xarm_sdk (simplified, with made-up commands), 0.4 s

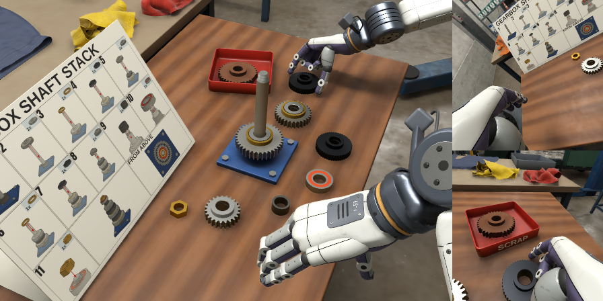R 565 -525 755, 36 34 -87, 69 -72 0, 59, tips 15 -3 124, 15 97 125, 6 44 74, -10 40 66, -22 39 59. L 543 121 929, 0 0 -100, -100 0 0, 96, tips 15 12 123, 21 -106 124, 4 -106 125, -13 -107 122, -28 -104 102. Base. Camera 600 469 1435, 11 -72 -69, -99 -16 0
right.set_servo_cartesian([565.2, -524.7, 755.0, -179.9, -29.9, 43.6])
right.set_gripper_position(521)
right.move_thumb(14.9, -3.5, 124.3)
right.move_index(15.1, 97.0, 125.3)
right.move_middle(6.3, 43.8, 73.9)
right.move_ring(-9.9, 40.1, 66.1)
right.move_little(-21.6, 39.2, 59.4)
left.set_servo_cartesian([542.9, 120.5, 929.0, 180.0, 0.0, -90.0])
left.set_gripper_position(850)
left.move_thumb(15.0, 12.0, 123.1)
left.move_index(21.1, -105.6, 124.2)
left.move_middle(4.0, -106.2, 125.3)
left.move_ring(-12.6, -106.9, 121.5)
left.move_little(-28.2, -104.4, 102.2)
base.move(0.0, 0.0, 0.0)

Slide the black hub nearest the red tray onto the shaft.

right.set_servo_cartesian([565.1, -524.5, 750.2, -179.9, -29.9, 43.5])
right.set_gripper_position(469)
right.move_thumb(14.9, 2.5, 124.3)
right.move_index(15.2, 91.0, 125.3)
right.move_middle(6.3, 43.8, 74.0)
right.move_ring(-9.9, 40.1, 66.3)
right.move_little(-21.4, 39.2, 59.4)
left.set_servo_cartesian([542.9, 120.6, 929.0, 180.0, 0.0, -90.0])
